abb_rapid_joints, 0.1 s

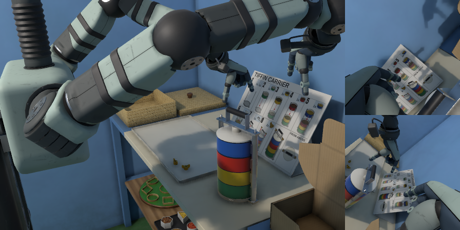R joints 133 34 39 55 20 -73 -91, 597 -246 421, 6 16 -99, 31 94 17, 61, tips 13 -11 103, 13 89 104, 5 37 62, -8 34 55. L joints 138 -11 50 81 58 -11 9, 575 -25 331, 11 4 -99, -98 -16 -11, 60, tips 12 10 103, 13 -89 104, 5 -37 62, -8 -33 55. Torso joints 777. Base. Camera 81 -872 654, 30 88 -36, 94 -34 -6
T_ROB_R: MoveAbsJ [132.8,33.7,39.0,55.3,20.2,-72.7,-91.5], vmax, fine, tool0;
T_ROB_R: g_MoveTo 60.7;
T_ROB_R: Set_thumb [12.7,-10.6,103.2];
T_ROB_R: Set_index [13.1,88.8,103.9];
T_ROB_R: Set_middle [5.3,36.5,62.5];
T_ROB_R: Set_ring [-8.4,33.8,55.3];
T_ROB_L: MoveAbsJ [138.0,-11.5,50.2,80.8,57.7,-11.1,9.3], vmax, fine, tool0;
T_ROB_L: g_MoveTo 60.3;
T_ROB_L: Set_thumb [12.3,10.0,103.3];
T_ROB_L: Set_index [13.0,-89.2,103.7];
T_ROB_L: Set_middle [5.3,-36.6,62.4];
T_ROB_L: Set_ring [-8.3,-33.5,55.3];
Set_torso [777.2];
Set_base [0.0,0.0,0.0];

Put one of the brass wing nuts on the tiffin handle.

T_ROB_R: MoveAbsJ [131.2,33.1,39.0,52.8,19.5,-74.0,-91.5], vmax, fine, tool0;
T_ROB_R: g_MoveTo 60.6;
T_ROB_R: Set_thumb [12.5,-10.3,103.3];
T_ROB_R: Set_index [13.7,89.0,104.3];
T_ROB_R: Set_middle [4.9,36.2,62.9];
T_ROB_R: Set_ring [-8.4,33.8,55.2];
T_ROB_L: MoveAbsJ [137.1,-12.5,49.6,78.7,57.5,-11.8,8.5], vmax, fine, tool0;
T_ROB_L: g_MoveTo 60.2;
T_ROB_L: Set_thumb [12.4,10.1,103.3];
T_ROB_L: Set_index [12.5,-89.3,103.4];
T_ROB_L: Set_middle [5.6,-36.7,63.1];
T_ROB_L: Set_ring [-8.4,-33.5,56.0];
Set_base [13.6,-14.8,0.9];
